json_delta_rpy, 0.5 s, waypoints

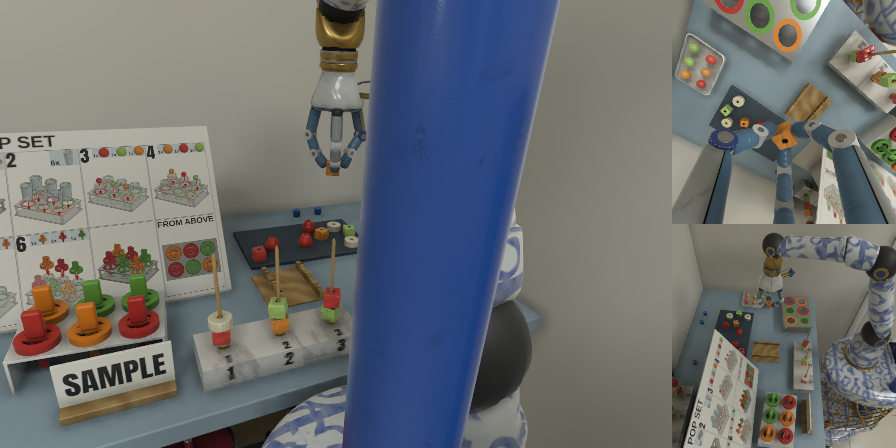R 496 -80 232, 1 -2 -100, -9 100 -2, 23, tips 0 -18 146, 16 9 146, -18 11 147. Base. Camera -178 248 438, 82 -41 -40, -43 -90 5

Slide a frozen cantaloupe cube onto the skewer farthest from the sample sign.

{"arm": {"position": {"x": -169.5, "y": 81.2, "z": -3.5}, "rotation": {"roll": 0.5, "pitch": 0.5, "yaw": -14.4}, "grip": 0.05, "thumb": {"thumb_x": 0.0, "thumb_y": 3.0, "thumb_z": -1.2}, "index": {"index_x": -1.0, "index_y": 0.0, "index_z": 0.0}, "middle": {"middle_x": 4.1, "middle_y": -3.8, "middle_z": -2.0}}}
